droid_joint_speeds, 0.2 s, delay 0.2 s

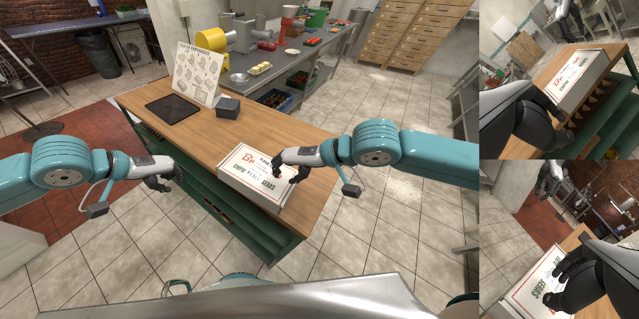R joints 65 69 -70 136 68 -50 14, 371 -162 172, 7 8 -99, 57 81 11, 28, tips 15 25 125, 21 69 126, 4 68 125. L joints 56 66 -59 135 69 -55 11, 372 158 171, 6 -8 -99, -57 82 -10, 8, tips 15 -30 124, 16 -63 126, 6 -44 75. Torso joints 385. Base. Camera 121 -7 558, 65 -6 -76, -9 -100 0

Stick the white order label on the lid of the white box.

[0.03, -0.09, 0.01, -0.17, 0.06, -0.03, -0.06, 0.71, 0.000, 0.000, 0.000, 0.000, 0.000, 0.000, 0.000, 0.000, 0.000, -0.32, -0.09, -0.06, 0.08, -0.61, 0.37, 0.27, 0.91, 0.000, 0.000, 0.000, 0.000, 0.000, 0.000, 0.000, 0.000, 0.000, 0.000, 0.000, 0.000, 0.00]
